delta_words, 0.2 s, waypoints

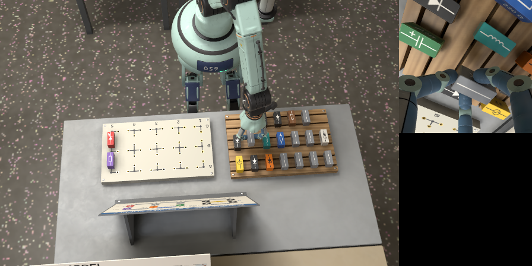R 172 1615 844, 0 100 1, 8 1 -100, 25, tips 0 -20 145, 18 10 145, -18 10 145. Base. Camera 2478, -1 89 46, 100 1 0

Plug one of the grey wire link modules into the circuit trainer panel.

R left 150 up 30 near 40 ccw 28 close 14t500506498i491495496m509495496 B500500500
